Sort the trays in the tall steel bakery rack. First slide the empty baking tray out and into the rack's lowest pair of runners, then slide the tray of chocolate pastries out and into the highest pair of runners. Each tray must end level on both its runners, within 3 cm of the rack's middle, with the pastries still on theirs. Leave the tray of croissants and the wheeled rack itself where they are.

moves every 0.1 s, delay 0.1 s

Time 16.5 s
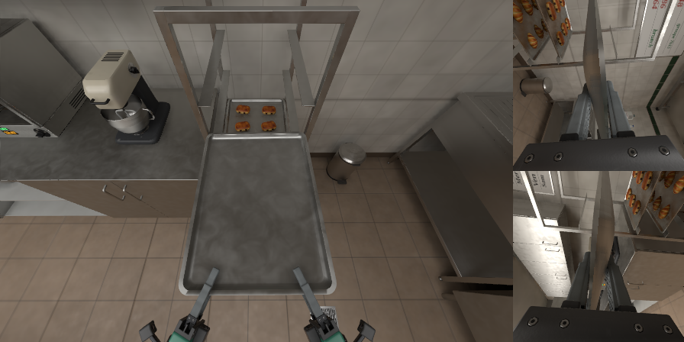C560 R525625252459503591502600498020e547614136 L476626252540502592499400502020e449613136 E500560

R500523502e501527502 L500523502e502528502
R500522502e501527501 L500523502e501528502
R500522502e501528502 L500523502e501528502
R500521502e501528502 L500522502e502528502
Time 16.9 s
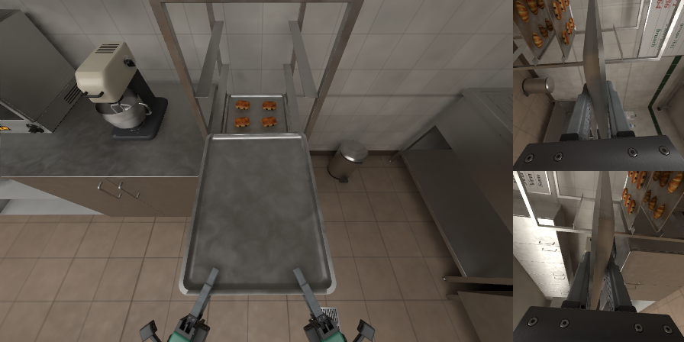C560 R525626252459503591502600497020e547614136 L476626252540502592499400502020e449613136 E500560

R500522502e501528502 L500523502e502528502
R500521502e501528502 L500521502e502528502
R500523502e501528502 L500523502e501528502
R500523502e501528502 L500523503e501528502
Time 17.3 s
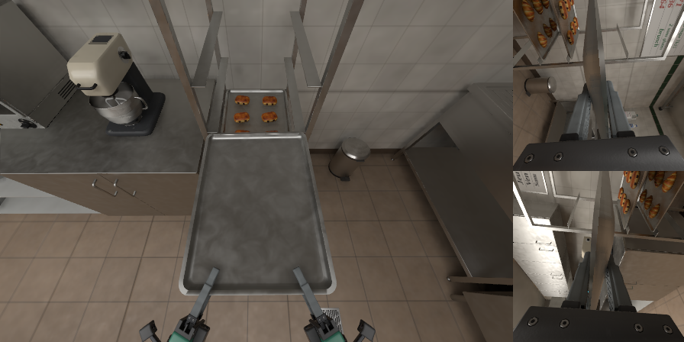C560 R525625252460503591502600498020e547614136 L476626252540502592499400502020e449613136 E500560

R500523502e501528502 L500523503e502528502
R500522502e501528502 L500523503e502528502
R500521502e501528502 L500522502e502528502
R500522502e500528502 L500522502e501528502
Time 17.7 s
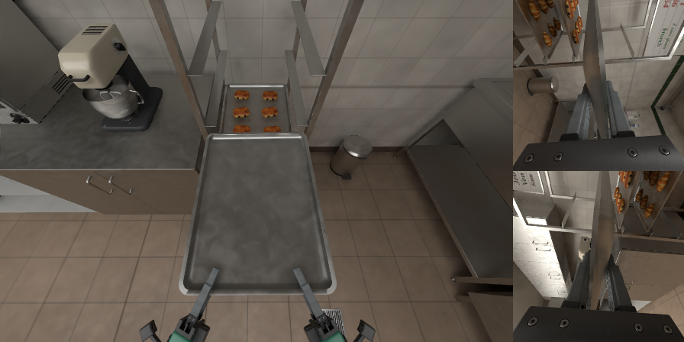C560 R525625252460503591502600498020e548614136 L476626252540502592499400502020e449614136 E500560

R500522502e500528502 L499522502e501528502
R500522502e500528502 L500522502e502528502
R500519502e501528502 L500520503e502528501
R500515502e501526501 L500515503e502526501
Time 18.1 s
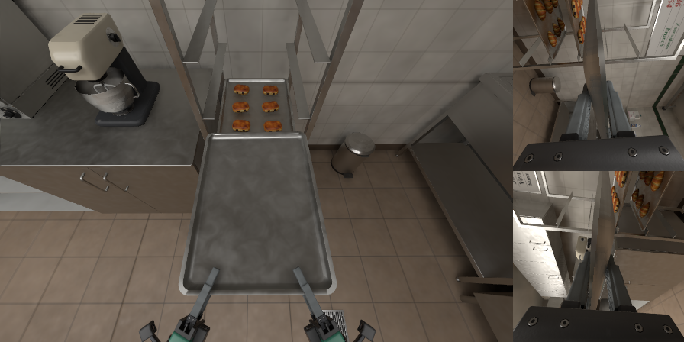C560 R525625252460503591502600498020e548614136 L476625252540502592499400502020e449613136 E500560

R500509502e501520502 L500510503e502520501
R499503503
hold
hold
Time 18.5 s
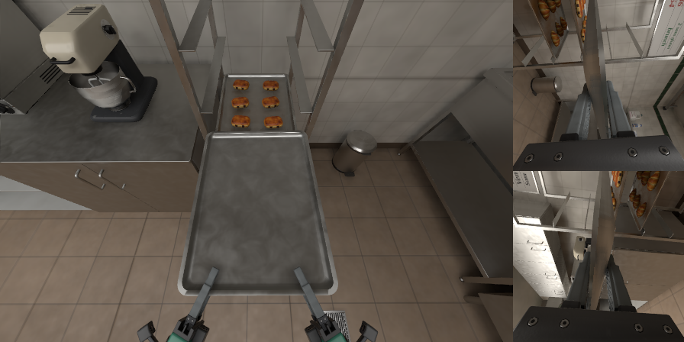C560 R525623252460503591502600498020e548613135 L476624252540502592499400502020e449613136 E500560

R500497502 L500498502
hold
hold
hold
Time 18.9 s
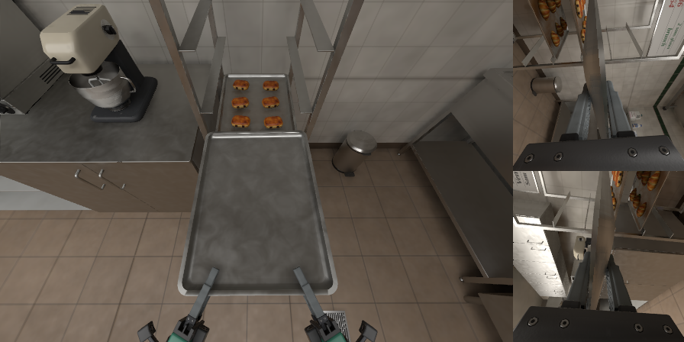C560 R525624252460503591502600498020e547613135 L476624252540502592499400502020e449613135 E500560

R500497503 L500498503
R500500503e501507502 L500501503e503507502
R500505503e502512502 L500505503e503512502
R500511502e502517501 L500511503e503518502
R500516502e501522501 L500516502e502522502
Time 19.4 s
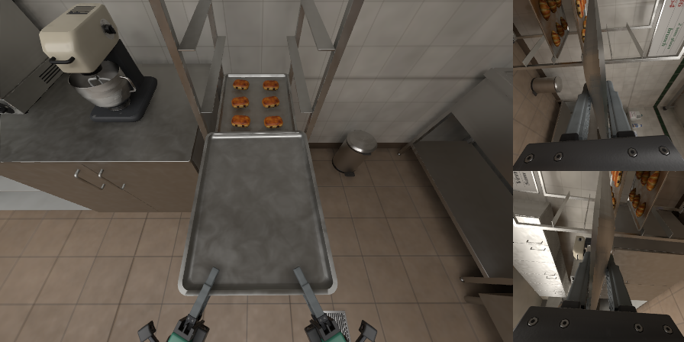C560 R525624252460503591502600497020e547614135 L476624252540502592499400502020e449614136 E500560

R500521502e501526502 L500522502e502526502
R499526502e500529502 L499526502e501528502
R500530502e500529503 L500530502e502530503
R500528502e501529502 L500528502e502529503
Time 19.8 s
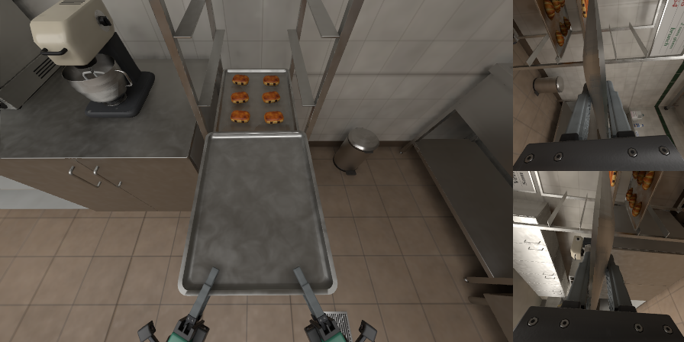C560 R525624252460503591502600498020e548615136 L476625252540501592499400502020e449614136 E500560

R500525502e500528502 L500526503e502529502
R500523502e500528502 L500523502e502528502
R500522502e500528502 L500523502e502528502
R500523502e500528502 L500523502e502528502
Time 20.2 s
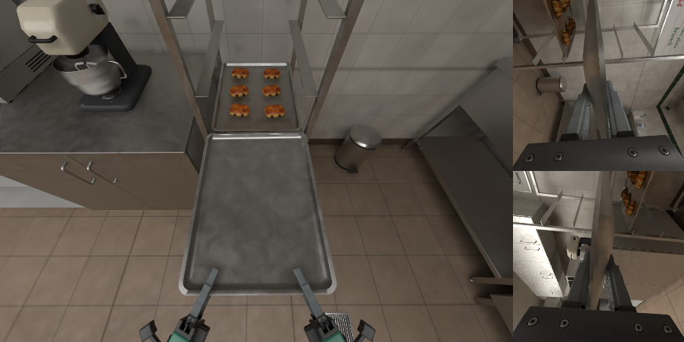C560 R525625252460503591502600498020e548615136 L476626252540502592499400502020e449615136 E500560

R500522502e500528502 L500523503e502528502
R500523502e501528502 L500524503e502528502
R500522502e501528502 L500523503e502528502
R499522502e500528502 L499522502e502528502
